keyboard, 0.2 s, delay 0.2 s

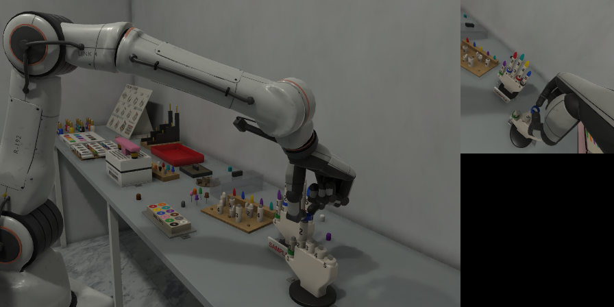R 169 346 772, -1 100 6, 73 -3 69, 6, tips 24 47 155, 25 85 156, 9 63 94, -14 59 84, -31 58 76. Base. Camera 508, 0 26 97, 100 -2 0

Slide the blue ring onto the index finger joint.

> f5 x3
